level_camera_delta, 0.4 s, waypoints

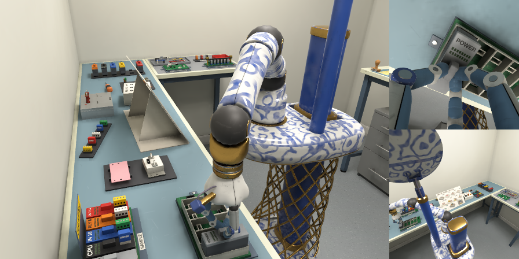R 67 492 496, 0 100 -1, -30 1 95, 5, tips 0 -16 145, 5 5 144, -5 5 145. Base. Camera 578, 0 45 89, 100 0 0

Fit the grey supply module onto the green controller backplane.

R500496501500500500495t500508497i492495495m509494494 B500500500
